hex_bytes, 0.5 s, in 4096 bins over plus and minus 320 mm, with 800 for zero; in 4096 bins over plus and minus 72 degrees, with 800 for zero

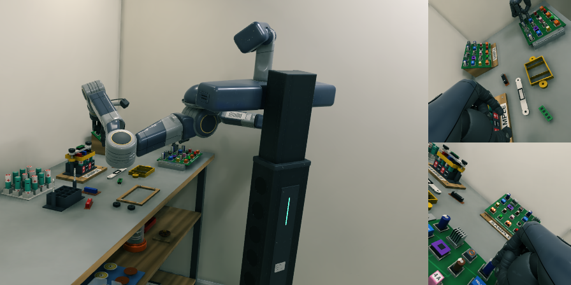R -137 587 2083, -37 92 -10, -93 -37 -5, 0, tips 21 44 80, 17 49 125, 6 44 75, -10 40 66, -22 38 60. L -368 481 1667, 0 100 0, -2 0 -100, 11, tips 15 -28 124, 15 -65 125, 6 -43 74, -10 -40 66, -21 -39 59. Base. Camera 650, 2 26 97, 100 -9 0

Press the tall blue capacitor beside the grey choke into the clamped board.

8017D9816800800800FFF8008008008007FA8028008008008008008008008008008038027FE800800800E51800800800800800800800800800800800800800800800800800800
